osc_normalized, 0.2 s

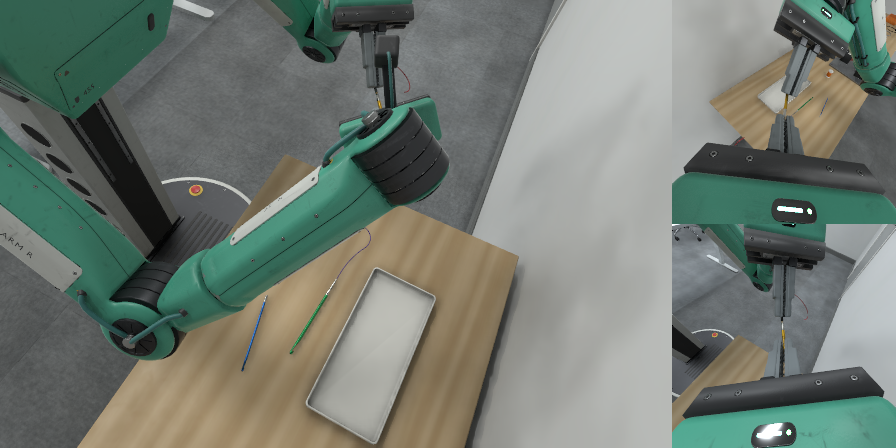R 558 54 325, -30 76 -58, 77 55 32, 4. L 522 112 328, 46 -64 -62, -81 -58 0, 3. Camera 655 -363 754, -16 47 -87, 90 44 7

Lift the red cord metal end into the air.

[0.011, -0.007, 0.002, -0.032, 0.063, -0.001, 1.00, 0.001, 0.002, 0.000, 0.000, 0.000, 0.000, 1.00]
